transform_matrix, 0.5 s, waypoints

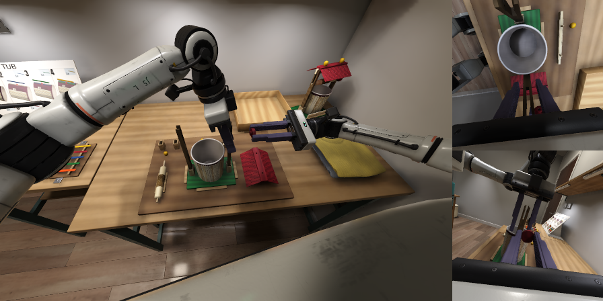R 447 -201 186, 17 99 0, 97 -17 17, 29. L 440 -120 172, -4 -25 -97, 99 -17 0, 40. Base. Head -16 50. Camera 144 -21 511, 61 -18 -77, -28 -96 0
right matrix: -0.169 0.971 0.170 0.447 0.026 -0.168 0.985 -0.201 0.985 0.171 0.003 0.186; gripper: 0.029
left matrix: 0.160 0.986 -0.042 0.440 0.954 -0.166 -0.248 -0.120 -0.252 -0.001 -0.968 0.172; gripper: 0.040
base: 0.000 0.000 0.000
head: -0.281 0.879

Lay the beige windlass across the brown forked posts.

right gripper: 0.000
left matrix: 0.005 1.000 -0.012 0.440 0.973 -0.008 -0.232 -0.057 -0.232 -0.011 -0.973 0.174
head: -0.278 0.878
